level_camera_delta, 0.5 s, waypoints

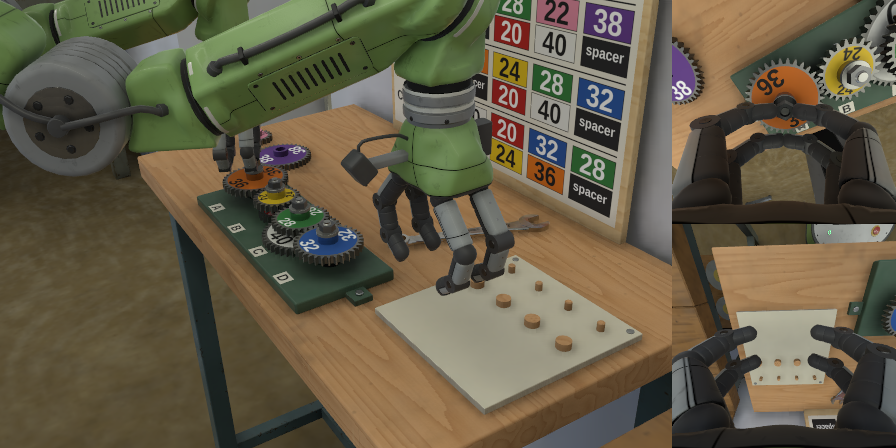R 72 360 579, 0 100 0, -48 0 88, 55, tips 19 -35 135, 18 35 135, -18 35 135, -18 -35 135. L -163 403 949, 0 100 0, 2 0 -100, 13, tips 19 15 131, 18 -14 130, -18 -6 130, -18 6 129. Base. Camera 466, -3 47 88, 100 7 0

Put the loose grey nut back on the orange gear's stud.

R500500499500500499501t500500500i500500500m500500500r500500500 L501500506500537499487t500496498i501505498m500503498r500496498 B500500500
